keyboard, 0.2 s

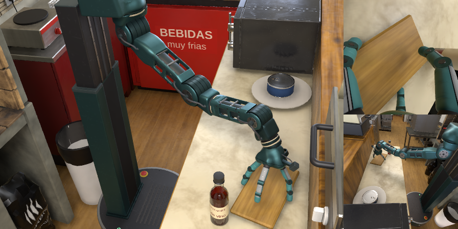R 205 997 835, -28 83 -48, -96 -28 8, 133, tips 0 -88 150, 43 25 159, -76 44 151. Camera 1035, -5 62 78, 100 8 0

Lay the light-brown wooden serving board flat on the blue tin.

> d1 r7 w1 x16
